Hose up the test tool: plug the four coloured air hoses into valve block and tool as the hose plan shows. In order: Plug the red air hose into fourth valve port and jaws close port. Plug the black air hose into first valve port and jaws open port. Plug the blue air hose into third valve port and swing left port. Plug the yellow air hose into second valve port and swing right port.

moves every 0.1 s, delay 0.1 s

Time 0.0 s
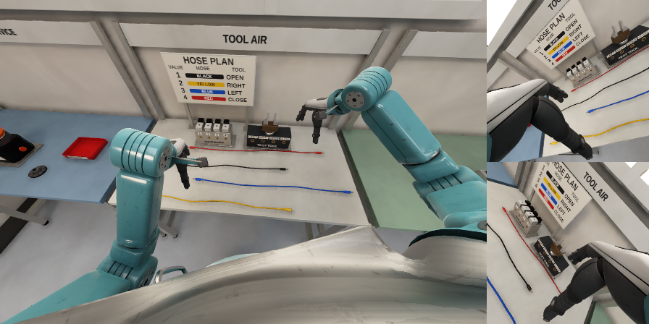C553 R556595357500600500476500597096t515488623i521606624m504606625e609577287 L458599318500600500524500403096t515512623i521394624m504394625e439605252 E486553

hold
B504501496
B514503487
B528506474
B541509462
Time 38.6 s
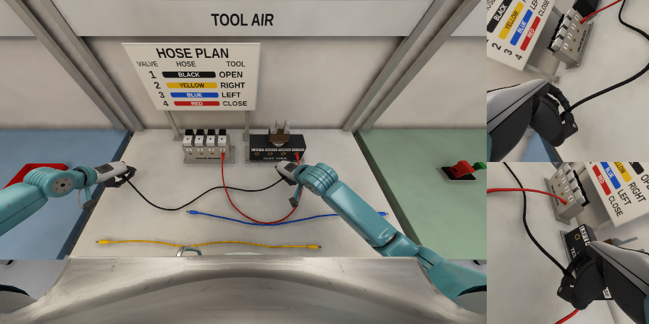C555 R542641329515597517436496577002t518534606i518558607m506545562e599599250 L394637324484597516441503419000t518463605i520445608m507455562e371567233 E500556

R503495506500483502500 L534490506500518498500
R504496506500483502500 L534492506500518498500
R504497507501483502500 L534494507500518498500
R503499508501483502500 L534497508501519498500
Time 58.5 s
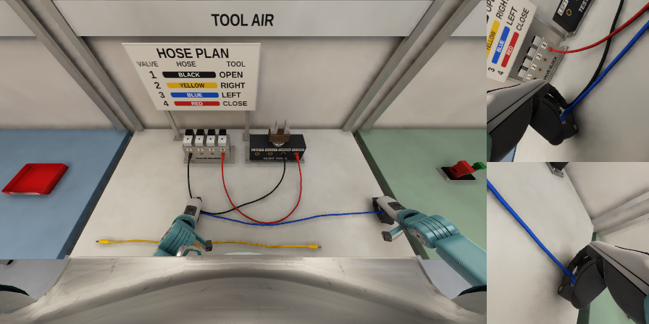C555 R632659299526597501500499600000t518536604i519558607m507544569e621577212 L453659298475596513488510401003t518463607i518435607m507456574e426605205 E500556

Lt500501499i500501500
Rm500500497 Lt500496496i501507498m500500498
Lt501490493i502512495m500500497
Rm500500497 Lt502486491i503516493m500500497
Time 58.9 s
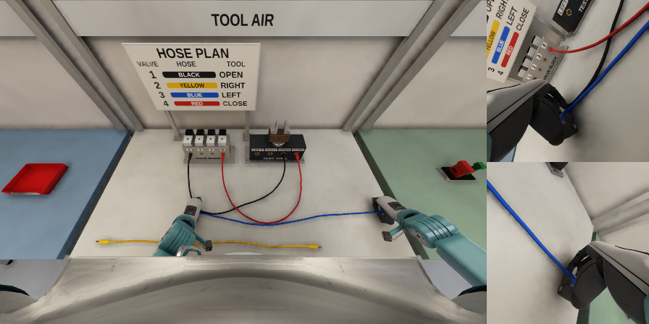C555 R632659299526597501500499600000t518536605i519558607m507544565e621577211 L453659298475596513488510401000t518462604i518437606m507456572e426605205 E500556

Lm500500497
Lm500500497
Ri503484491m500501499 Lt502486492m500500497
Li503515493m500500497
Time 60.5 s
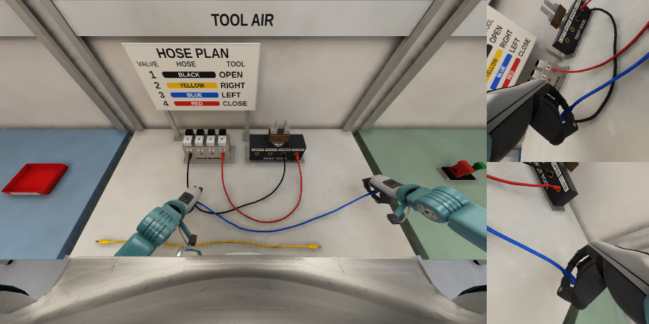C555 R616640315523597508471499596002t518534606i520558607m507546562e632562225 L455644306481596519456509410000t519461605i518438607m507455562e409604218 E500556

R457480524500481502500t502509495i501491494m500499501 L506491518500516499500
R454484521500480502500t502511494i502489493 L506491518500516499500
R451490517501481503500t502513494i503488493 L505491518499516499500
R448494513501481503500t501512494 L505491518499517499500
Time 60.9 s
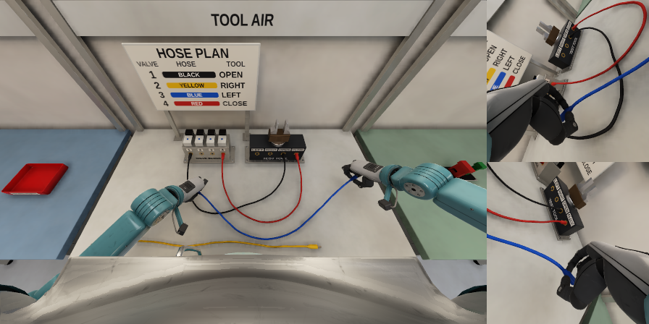C556 R594633325516598515443497582001t518535605i524557607m507545563e631563236 L458640315487597522434508425000t519461605i518438607m507455562e401601231 E500556

R446496511501481502500t501510496i498490494m500500499 L505492518500517498500
R446497510501482502500t502505498i495494496 L505493518500516498500
R446498510500482502500 L505495518499516499500
R447498510500482502500 L505497518499516499500
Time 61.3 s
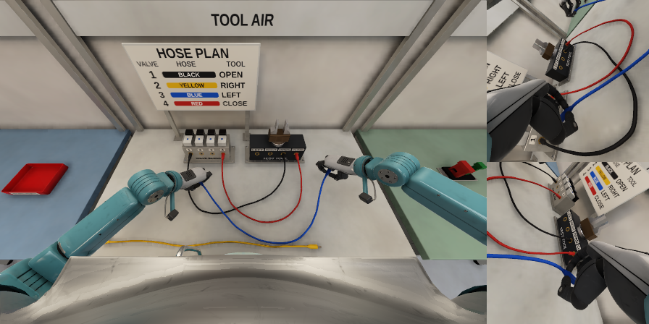C555 R570632329509598519423495563002t518534606i519558607m507545562e625574245 L460637322494597524418509443000t519461605i518438607m507455562e395595244 E500556

R447498510501482502500i501494496 L505500518500516499500
R447499510501481503500 L504502518500517499500
R447503511500481502500 L504504519499517499500
R448507512500482502500 L504505519499516498500
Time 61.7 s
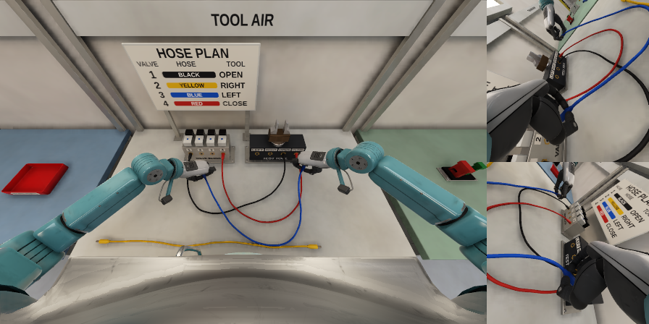C555 R548632334501598521409493540002t518534606i519558607m507545562e615583258 L462638330501597524407510464000t519461605i518438607m507455562e393591256 E500556

R449512513501482502500 L504507519499516498500
R450516513501481502500t501509496i501492496m500500501 L504509519500516499500
R451519513501481502500t502511495i502491495 L504509519500517499500
R454520514501482502500t501512494i502489494 L504509518500516499500
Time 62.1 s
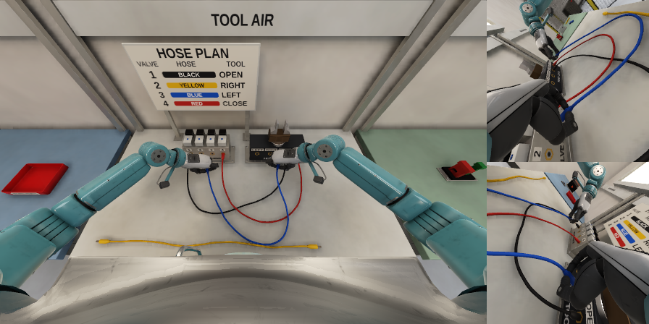C556 R526639339493597521401490514001t519535606i519558607m507545563e599589271 L464642338508597522401511487000t519461605i518438607m507455562e398589266 E500556

R462518512500486502500t502514493i503487492 L503507515500513499500
R471513509500489501500t502515492i503486491 L502506511500510500500
R484507504t502516492i503485491 L501503506500506500500
R495502501501498500500t502517491i504484490
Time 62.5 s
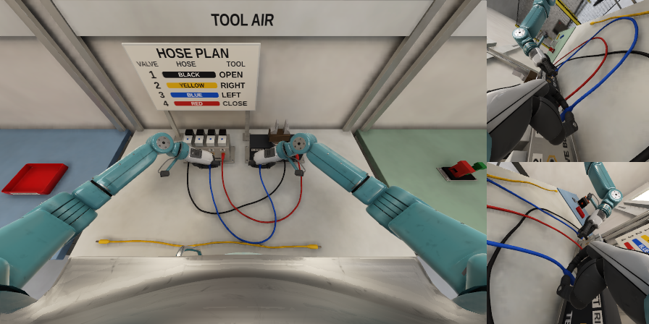C556 R516644342489597520401488500001t519536605i519558607m507545563e586591279 L465644342512597520401512500000t519461605i518438607m507455562e404588273 E500555

Rt501513494i502487493m500500499
R501500500t501508497i502490495m500501499
Rt500506498i501492496
hold
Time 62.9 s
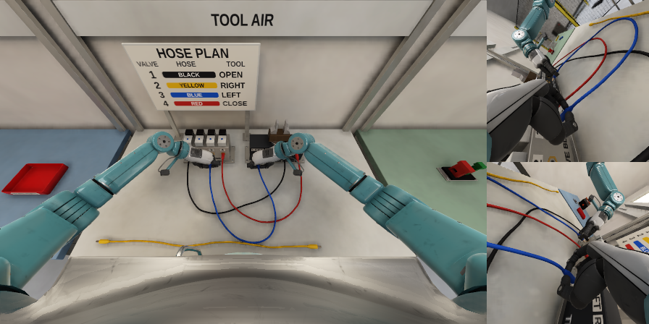C556 R516644342489597520401488500002t518535606i520558607m507546562e586591279 L465644342512597521401512499000t519461605i518438607m507455562e404588273 E500556

Rt501507497
hold
hold
R500502507500501500500 L500502507497502500500
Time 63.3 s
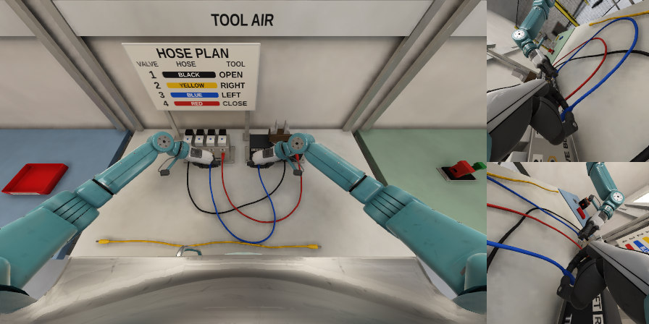C555 R516644343489597520401488500002t518535606i519558607m507546562e586591279 L465644343512597520401512500000t519461605i518438607m507455562e404589273 E500555

R499503514501503500500 L500503514495503500500
R499504519502504500500 L501503518494504500500
R499504518502503500500 L501503516494503500500
R499502513 L501501512496502500500
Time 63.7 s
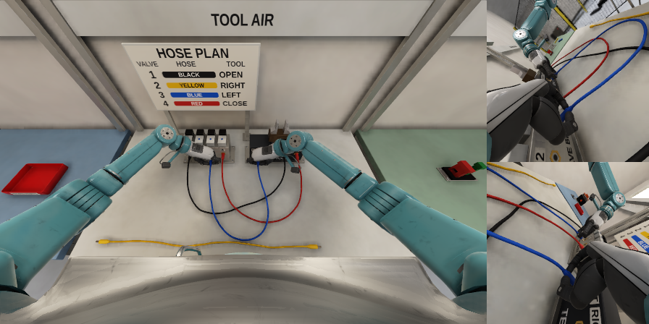C556 R515646349489597523401488504002t518535606i519558607m507546562e582590281 L465645348513598512401512503000t519461605i518438607m507455562e412586282 E500555

R500500508 L501500508
R500500506 L500500506
R500500505 L499500505
R500500506501501500500 L499500506502500500500
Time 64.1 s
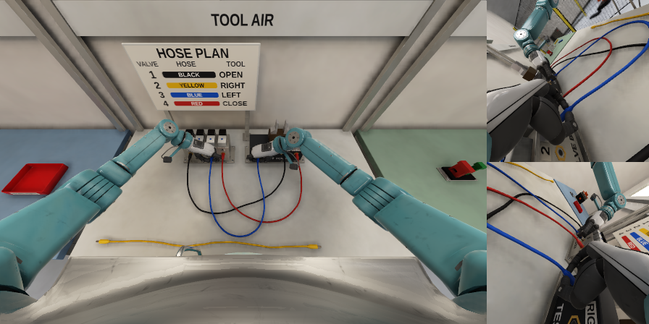C555 R515646352489597523401488504002t518535606i519558607m507546562e580589283 L465645351513599511401512504000t519461605i518438607m507455562e415585285 E500556

R502499507502501500500 L500500507505499500500
R503499509503501500500t501510495i501491495m500499501 L499499508506499500500
R503499510t501512494i502489494 L498498509506499500500
R503499512502501500500t501513493i503487492 L498498511506499500500i503516491
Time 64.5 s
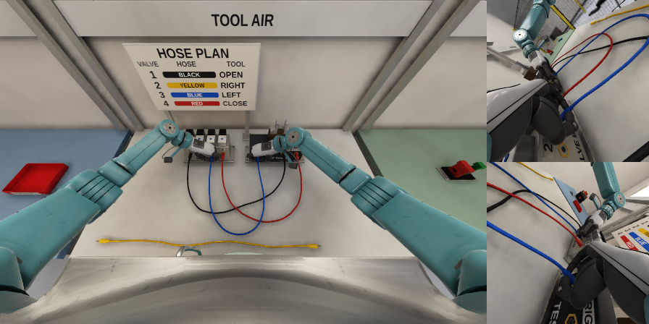C555 R515646354490596525401488505001t519535606i518558607m507545562e579589284 L465645354513598518401512504000t519461605i518438607m507455562e415585285 E500556

R504498513503501500500t501514493i503486491 L498499511506499500500
R504498512503501500500t501516492i504484490 L498498512507498500500
R504498514503501500500t500516492i504483489 L497498513507498499500
R505498517503501500500t500516491i504483490 L497498515507498499500
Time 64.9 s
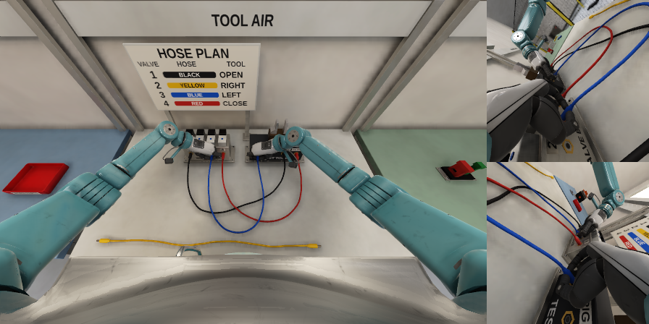C555 R515646357489595528401488504000t521536605i518558608m507545563e579589285 L465645357513595527401512505000t521461605i518438607m507455562e414586284 E500556

R505498518503502500500 L496498515506498500500
R506498516503502500500 L496498513504498500500
R506498514
hold
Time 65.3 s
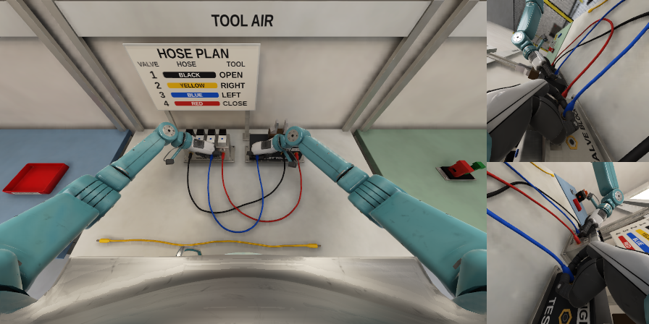C555 R516646358489595531401488503000t522537604i518559608m507545563e578589285 L465645358513594531401512505000t521461605i518437607m507455562e414587283 E500556

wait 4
R504498510t499508496i502491495 L497499507t499493496i501509496
R503499506t500500501i500499500 L498499504t499500500i500501500
R501500502t500499500i500501500 L499500501t500501500i500499500
R500501499t500498500 L500500498t500502500i500498500
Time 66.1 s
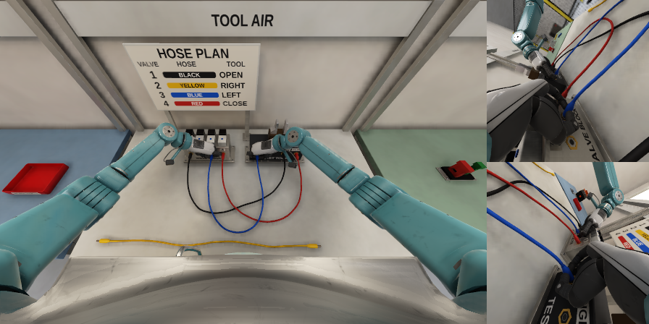C555 R516645357490594532401488504001t522536605i518560608m507545563e579590284 L465645358513594531401512504000t521461605i518437607m507455562e413587282 E500556

R500501498t500498500i500501500 Lt500502501i500498500
Rt500497501i500502499 Lt500502500
Rt500497500i500503500
Ri500502500 Lt500504500i500501500m500501503
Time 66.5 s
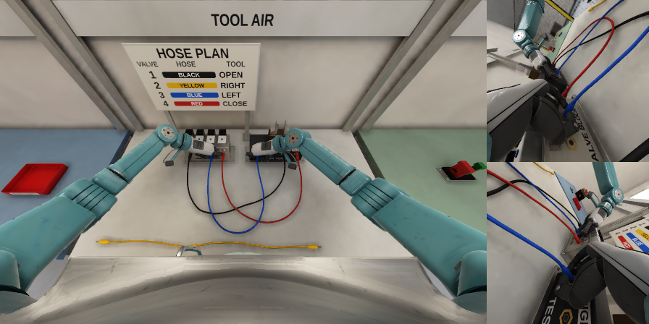C555 R516646356490594532401488505005t522533605i518562608m507545563e580590283 L465645357513594531401512504004t520464606i518435607m507455562e412588280 E500556

Rt498499500i499502500m500499504 Lt499505500m500501507
Rt497499501m500498507 Lt498505501m500501509
Rt497499501m500498507
R500500499500499500500t497499501m500500506 L501500498
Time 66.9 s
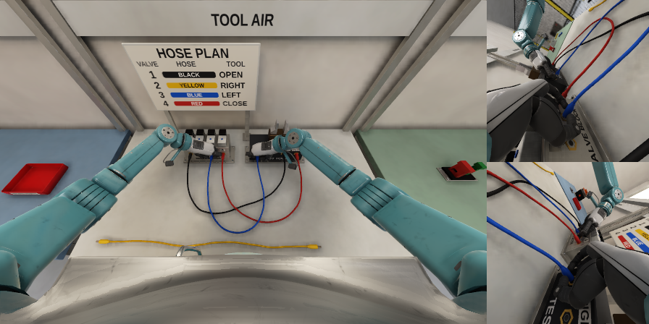C555 R516646356490594531401488505008t520531606i518564608m507543569e580590283 L465645357513594531401512504008t519469606i518436608m507457571e412588280 E500556

R500500496500498500500 L502500495500499500500
R500500494500497500500m500501503 L502501493500497500500i499500500m500500501
R499500493500497500500 L502501492500497500500t499501500m500500502
R499500495500497500500m499500502 L502500493500498500500
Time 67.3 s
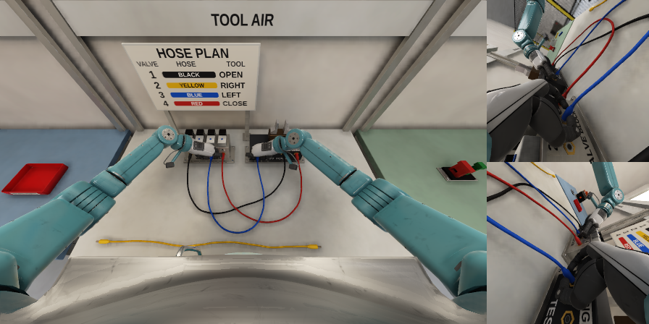C555 R515646354489594531401488501009t518530606i517564608m507543573e581590282 L466645354512594532401512501008t518470606i518436607m507457573e410589278 E500556

Rt500499500
hold
R500500500
hold
